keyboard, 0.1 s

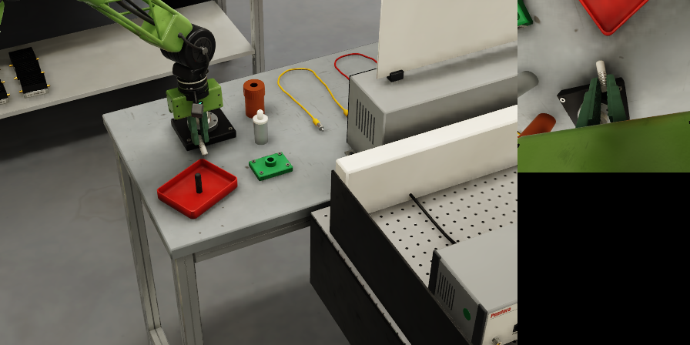R -166 1172 1517, 5 99 -11, -92 0 -40, 12. Camera 1191, -2 64 77, 100 3 0

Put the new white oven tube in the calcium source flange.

> r7 w1 i1 x4
